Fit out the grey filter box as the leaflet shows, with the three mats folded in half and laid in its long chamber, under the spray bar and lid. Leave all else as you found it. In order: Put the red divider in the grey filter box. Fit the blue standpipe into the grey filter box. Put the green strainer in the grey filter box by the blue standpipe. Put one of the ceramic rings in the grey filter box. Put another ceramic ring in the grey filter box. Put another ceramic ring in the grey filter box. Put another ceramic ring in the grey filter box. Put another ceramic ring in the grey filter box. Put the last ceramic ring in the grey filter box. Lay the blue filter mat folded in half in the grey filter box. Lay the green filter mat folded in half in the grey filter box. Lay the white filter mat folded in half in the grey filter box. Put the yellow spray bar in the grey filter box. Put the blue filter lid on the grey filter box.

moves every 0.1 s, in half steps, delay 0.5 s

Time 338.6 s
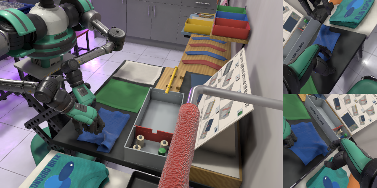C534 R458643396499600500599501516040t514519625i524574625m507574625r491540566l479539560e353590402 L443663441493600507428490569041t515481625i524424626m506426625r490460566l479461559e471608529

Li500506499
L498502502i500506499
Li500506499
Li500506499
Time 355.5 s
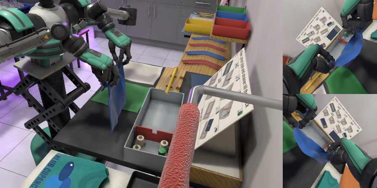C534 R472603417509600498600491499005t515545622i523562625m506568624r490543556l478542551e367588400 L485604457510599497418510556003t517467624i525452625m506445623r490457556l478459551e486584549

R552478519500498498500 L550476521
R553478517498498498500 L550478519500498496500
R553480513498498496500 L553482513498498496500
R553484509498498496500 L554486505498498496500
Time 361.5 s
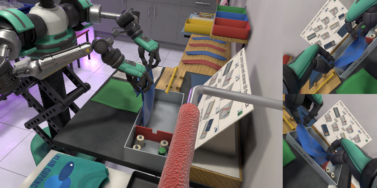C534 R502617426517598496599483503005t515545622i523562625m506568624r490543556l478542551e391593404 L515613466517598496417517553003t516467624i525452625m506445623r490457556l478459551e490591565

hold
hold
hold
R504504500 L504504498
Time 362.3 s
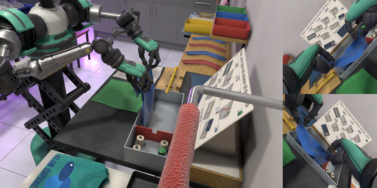C534 R502617426517598496599483503005t515545622i523562625m506568624r490543556l478542551e391593404 L515613466517598496417517553003t516467624i525452625m506445623r490457556l478459551e490591565

R527522493 L525522492
R525524494 L523524494
R523526494498500498500e513504507 L523526494498500498500
R523526494498500496500e512502505 L523526494
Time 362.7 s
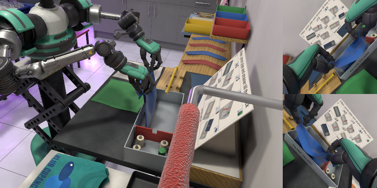C534 R505619426517599496599484503005t515545622i523562625m506568624r490543556l478542551e393594405 L517615466517598496417517553003t516467624i525452625m506445623r490457556l478459551e490591564

R523524494e513506507 L521524494498500496500
R523526494 L521526494
R523524494500500498500 L523524494
R523526494498500496500 L523526494498500498500
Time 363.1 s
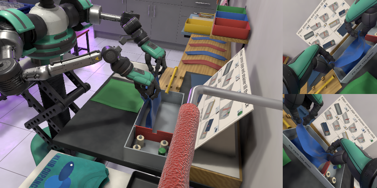C534 R510624424517599496599484503005t515545622i523562625m506568624r490543556l478542551e397596407 L523620464517598496417516553003t516467624i525452625m506445623r490457556l478459551e489594563

R523526494 L523526494
R523526494 L523526494e499504494
R523524494500500498500 L523526494500500498500
R523524494 L523522494498500496500
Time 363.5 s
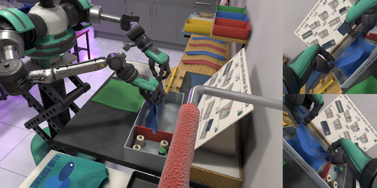C534 R515629423518598496598482503005t515545622i523562625m506568624r490543556l478542551e400597408 L527625463519598495417519553003t516467624i525452625m506445623r490457556l478459551e489596563

R523526494498500496500 L521526494
R522526496 L523524494
R524526496 L523524494500500498500
R525524494500500498500 L523524494
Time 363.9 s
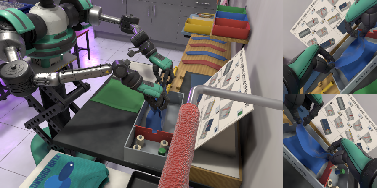C534 R520635421520598495598480503005t515545622i523562625m506568624r490543556l478542551e404600411 L533632461520598495418520553003t516467624i525452625m506445623r490457556l478459551e488598561

R523524494498500496500 L521526494498500496500
R517520494 L519520496
R512514497 L512514497
R506506499 L506506499
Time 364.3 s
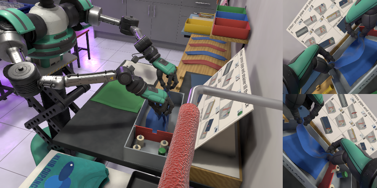C534 R525641420521598495598479503005t515546622i523562625m506568624r490543556l478542551e408602414 L538637460522597494418521553003t516467624i525452625m506445623r490457556l478459551e488600559

hold
R500500500
hold
hold
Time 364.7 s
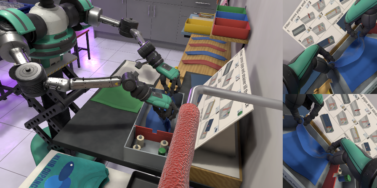C534 R529645419523597494597477504005t515546622i523562625m506568624r490543556l478542551e411604416 L541641459523597494418523553003t516467624i525452625m506445623r490457556l478459551e487601558

R498502500 L498506500
R496508500 L494512499
R494514499502500502500 L490520499502500502500
R494518499 L490524499
R494520497502500502500 L488530499502500504500
R494522497500500504500 L488530501
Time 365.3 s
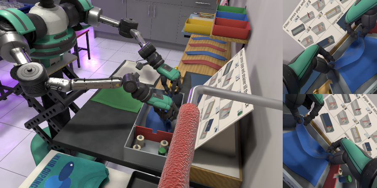C534 R530646419523597494597477504005t515546622i523562625m506568624r490543556l478542551e412604417 L542642459523597494418523553003t516467624i525452625m506445623r490457556l478459551e487602557

R492522497 L486530501500500504500e500506502
R492522499500500504500 L488528501
R492520499502500504500 L486526501500500504500
R494518499 L484528502502500504500
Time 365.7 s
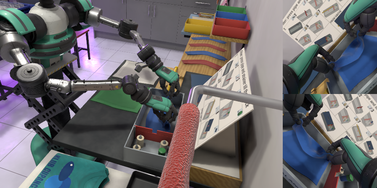C534 R529648419522597495598478503005t515546622i523562625m506568624r490543556l478542551e411605417 L540645459522597495418522553003t516467624i525452625m506445623r490457556l478459551e486603557

R492520499502500502500 L484528502502500504500
R492520499e498500498 L484526502
R494518499500500504500 L486520501502500502500
R496512500i499492498 L490514501
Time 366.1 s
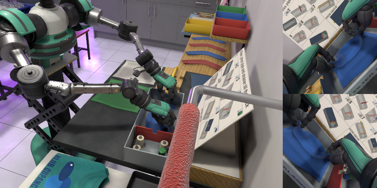C534 R527653418520598495598480503005t515546622i523562625m506568624r490543556l478542551e411607417 L538652459520598495418520553003t516467624i525452625m506445623r490457556l478459551e486605557

L496510502500500502500
R498506500
hold
L500500500
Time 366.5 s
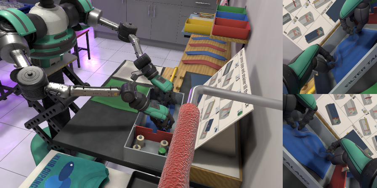C534 R526657418518598496598482503005t515546622i523562625m506568624r490543556l478542551e410608417 L534658459518598495417517553003t516467624i525452625m506445623r490457556l478459551e485608558

hold
hold
R500496498 L500494500
R500490498 L502486500
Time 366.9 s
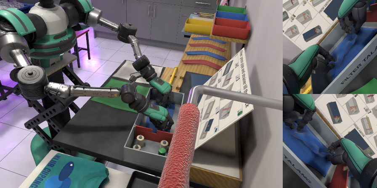C534 R525658418517598496599483503005t515545622i524562626m506568624r490543556l478542551e410608417 L533660459517599495417516553003t516467624i525452625m506445623r490457556l478459551e485609558

R502480498 L502474498
R504472498 L502468498
R504470500 L500470498
R502478502 L502478500
R500488500 L500488500
hold
